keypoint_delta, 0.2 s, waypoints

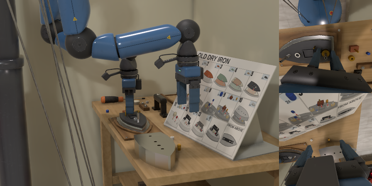R 140 353 1399, 0 100 0, 26 0 -97, 94. L -48 445 1706, 0 100 0, 2 0 100, 33. Base. Camera 1296, -1 22 98, 100 3 0

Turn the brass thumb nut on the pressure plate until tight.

R500500500 L500500500476500495524500505 B500500500
